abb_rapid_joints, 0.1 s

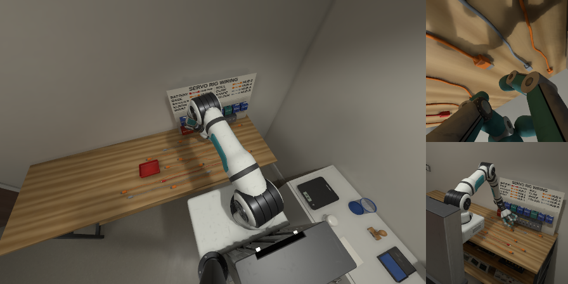R joints -9 68 80 129 -56 -38, 631 -67 65, -4 -66 -75, -5 -75 66, 39, tips 0 28 100, 17 -6 147, 16 22 108, -16 22 108, -18 -6 147. Torso joints 875. Camera 12 164 949, 53 -19 -83, -33 -95 0
MoveAbsJ [-9.4,67.9,80.3,129.4,-55.8,-38.0], vmax, fine, tool0;
g_MoveTo 38.8;
Set_thumb [0.0,28.3,99.6];
Set_index [17.3,-5.8,146.8];
Set_middle [16.1,21.6,107.9];
Set_ring [-15.8,21.8,108.0];
Set_little [-17.7,-5.8,146.7];
Set_torso [874.8];

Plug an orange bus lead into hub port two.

MoveAbsJ [-9.1,67.8,80.5,129.2,-55.6,-38.0], vmax, fine, tool0;
g_MoveTo 38.6;
Set_thumb [0.0,28.2,99.7];
Set_index [17.3,-6.0,146.9];
Set_middle [16.1,21.7,107.9];
Set_ring [-15.9,21.7,108.3];
Set_little [-17.6,-5.8,146.8];
